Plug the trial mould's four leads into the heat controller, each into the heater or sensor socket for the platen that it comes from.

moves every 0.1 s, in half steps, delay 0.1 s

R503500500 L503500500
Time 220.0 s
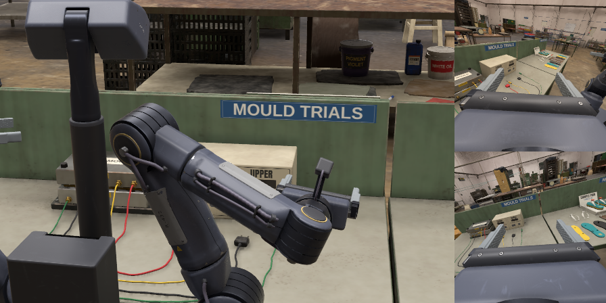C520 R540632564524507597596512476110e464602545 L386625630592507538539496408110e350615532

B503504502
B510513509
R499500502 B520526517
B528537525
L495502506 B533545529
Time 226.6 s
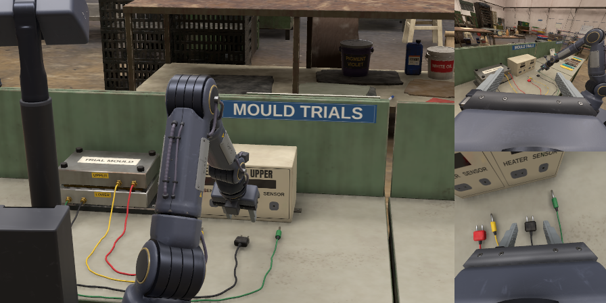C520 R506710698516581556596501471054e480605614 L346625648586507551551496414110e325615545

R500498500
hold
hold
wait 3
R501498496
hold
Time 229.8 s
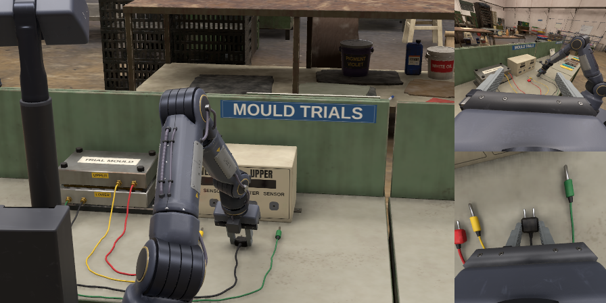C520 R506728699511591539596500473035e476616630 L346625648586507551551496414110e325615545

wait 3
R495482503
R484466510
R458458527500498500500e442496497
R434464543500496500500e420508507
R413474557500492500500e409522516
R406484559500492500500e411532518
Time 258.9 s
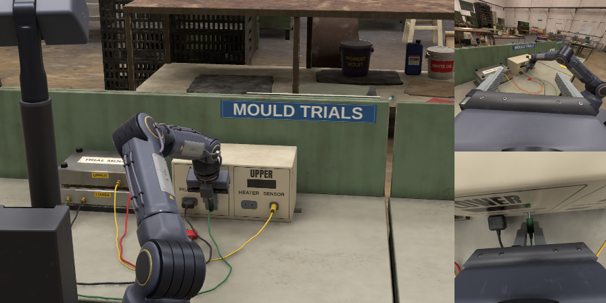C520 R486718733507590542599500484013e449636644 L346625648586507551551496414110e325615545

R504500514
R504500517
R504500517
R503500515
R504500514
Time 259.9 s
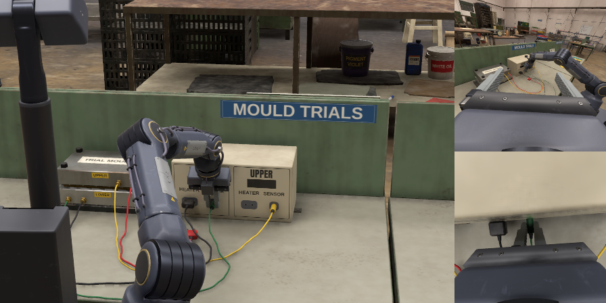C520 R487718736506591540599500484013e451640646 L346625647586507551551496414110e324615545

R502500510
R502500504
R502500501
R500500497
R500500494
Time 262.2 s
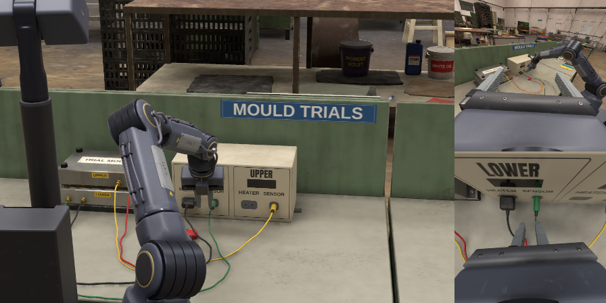C520 R481713722501591542600500498013e448626636 L346625648586507551551496414110e325615545

R487564478499492502522
R487544491
R479518490500500500538
R473500485
R476498479500500500511
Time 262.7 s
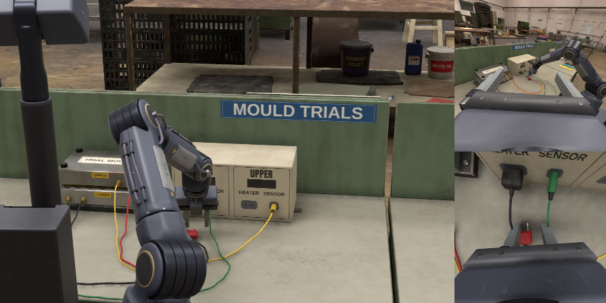C520 R474724717499591541600500504051e447625635 L346625648586507551551496414110e325615545

R487498473
R492500467
R499500473
R500498484
R501498493
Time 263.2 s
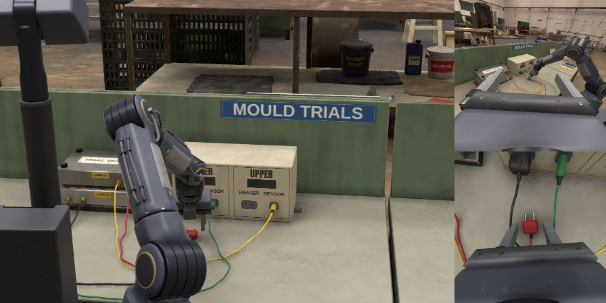C520 R472724711499591542600500504053e446622632 L346625648586507551551496414110e324615545

hold
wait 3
R501512496
R501524496
R501526496
R501516496
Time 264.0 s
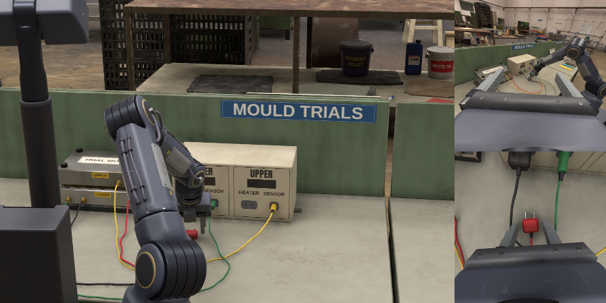C520 R472727710499591541600500504053e447623633 L346625648586507551551496414110e325615545

hold
R501500498
hold
R501498498500500500460
R501498498500500500460
R501498498500500500460
hold
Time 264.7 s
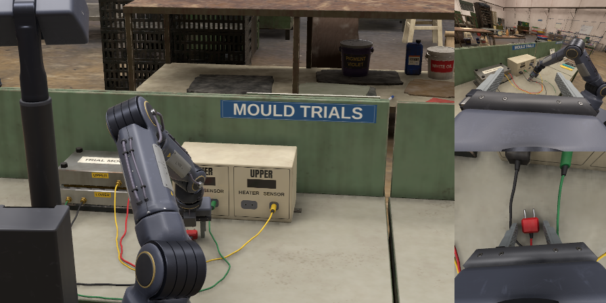C520 R472729710499591541600500504053e447623633 L346625648586507551551496414110e324615545

R503500500500500500460
R501500498500500500464
hold
hold
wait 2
R504480498
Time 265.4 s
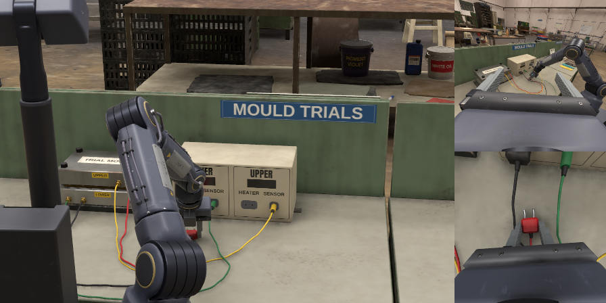C520 R472729710499591541600500504035e447623633 L346625648586507551551496414110e324615545

R508458499
R519428506
R535416509502504501500
R569434515500510500500
R599468520500516500500
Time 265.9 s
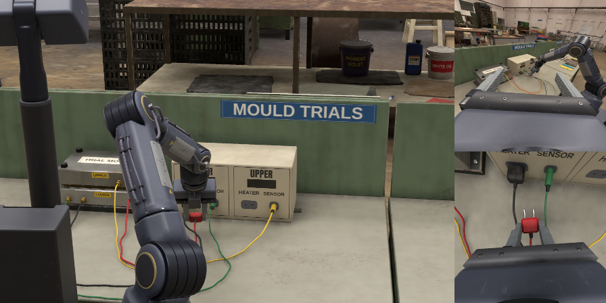C520 R477714712499591542600500502035e447619629 L346625648586507551551496414110e325615545

R617492524500518500500
R615498526500518500500
R607506529500518500500
R593514533503516500500
R558524531
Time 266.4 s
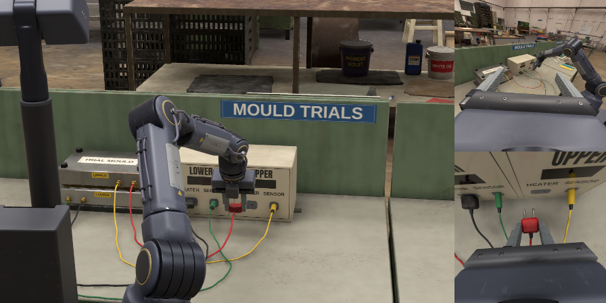C520 R507714720506591541599500485035e461626639 L346625648586507551551496414110e325615545

R526526528500504500500
R507520519
R502510510
hold
hold
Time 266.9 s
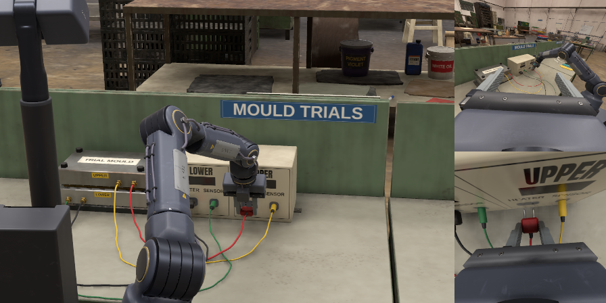C520 R510718724507591540599500483035e464632644 L346625648586507551551496414110e325615545

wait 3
R500500500
R500498506
R501498508
R502498510
R503500508
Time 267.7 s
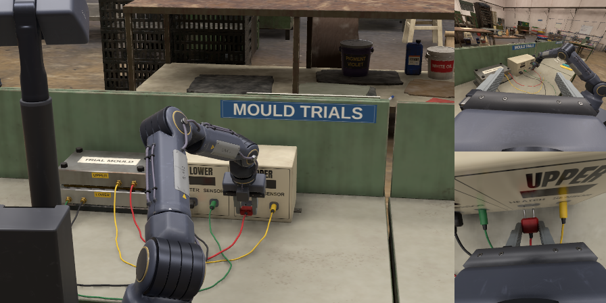C520 R510718726507591540599500483035e464633644 L346625648586507551551496414110e325615545

R503500508
R503498508
R503498508
R502500510
R502500510
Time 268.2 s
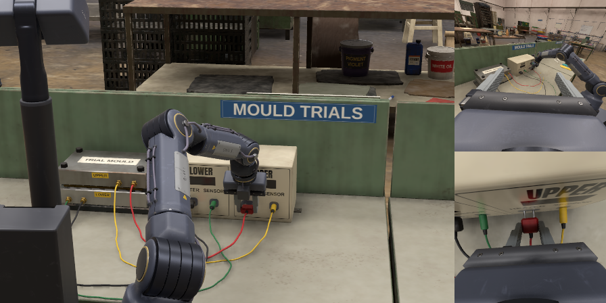C520 R511718728507591540599500483035e465635646 L346625648586507551551496414110e325615545

R502500513
R503500515503500500500
R504500514
R502500513
R503500515
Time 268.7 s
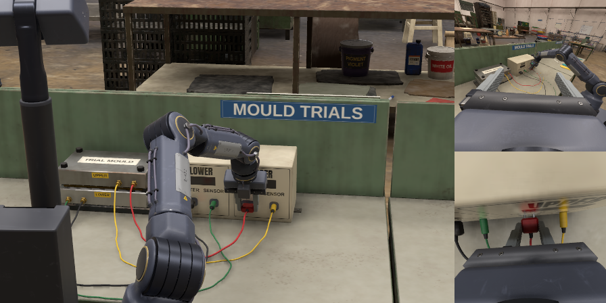C520 R511718730507591540599500483035e466637647 L346625648586507551551496414110e324615545

R503500518
R504500522
R505500525
R506500526
R503500521
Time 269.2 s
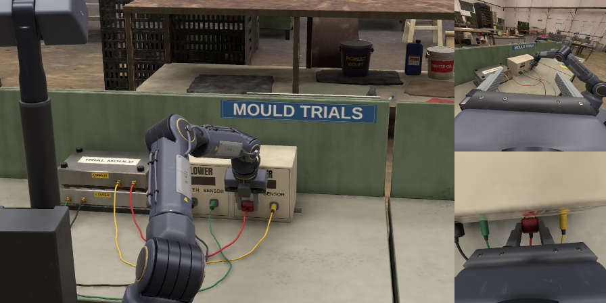C520 R511718732507592539599500483035e466639648 L346625647586507551551496414110e324615545

R504500520
R503500515
R502500510
R500500506e493500499
R502500501
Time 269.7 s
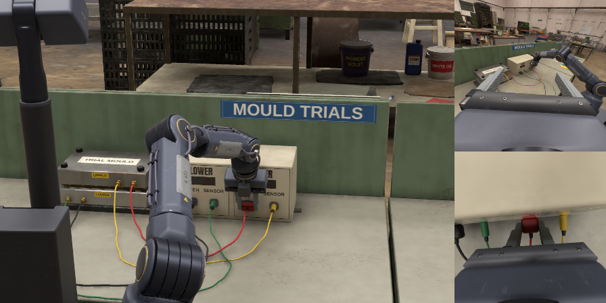C520 R511718732507592540599500483035e466638648 L346625648586507551551496414110e325615545

R500500497
R498500493
hold
hold
R498498496499498502510
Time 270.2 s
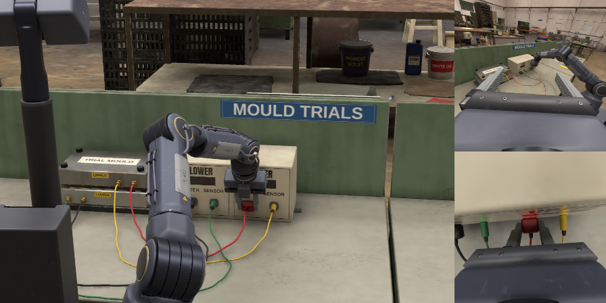C520 R511718732507591541599500483035e465638647 L347625648586507551551496414110e325615545

R500498497499498502516
hold
hold
hold
R501498498
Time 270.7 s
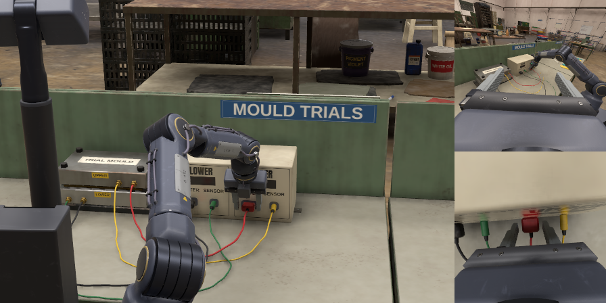C520 R511718731507591541599500484051e465638647 L346625648586507551551496414110e325615545

R499484492
R499466483500500500504
R495444466
R494430449500500500515
R491426431497500500500
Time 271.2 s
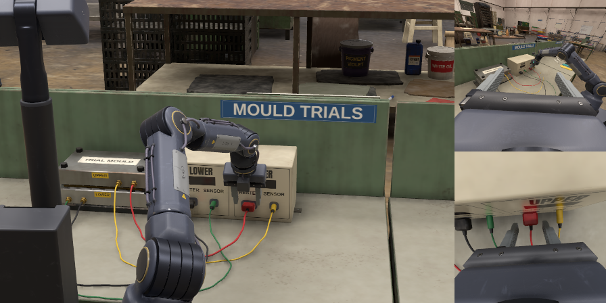C520 R510708725507591541599500484062e463629642 L346625648586507551551496414110e325615545

R488432419497500500513
R487442417496500502500
R489448424496500502504
R492462442
R496474462497500500500
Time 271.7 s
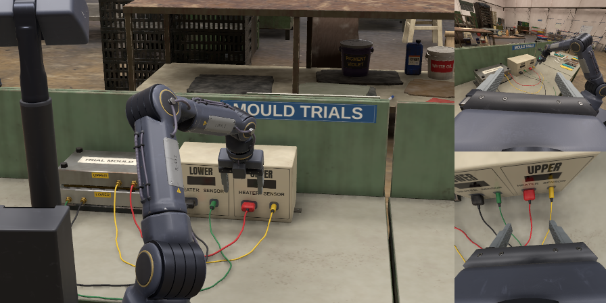C520 R507695708506592539599501484079e459615629 L346625648586507551551496414110e325615545

R498484477
R500490487498500499500
hold
hold
hold
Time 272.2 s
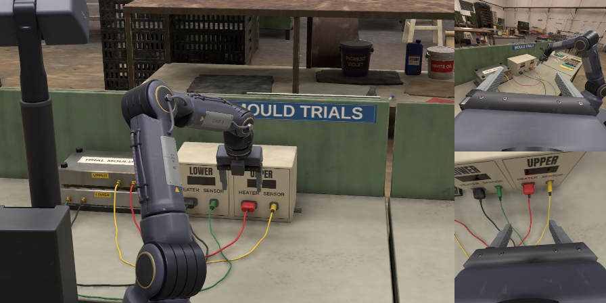C520 R507692704506592538599500484079e458612624 L346625648586507551551496414110e325615545

hold
hold
hold
hold
hold
